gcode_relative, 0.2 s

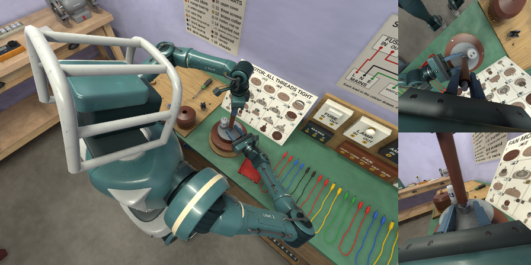R 449 -54 132, 29 95 -8, 96 -29 0, 40. L 452 -44 273, 0 0 -100, 78 63 0, 23. Base. Camera -10 -288 928, 36 37 -85, 67 -74 -3

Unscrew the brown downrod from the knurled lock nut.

T1 G91 G1 X0.0 Y0.0 Z0.0 A0.2 B0.1 C0.0 S16.7
T2 G91 G1 X0.0 Y0.0 Z0.0 A0.0 B0.0 C0.0 S12.7
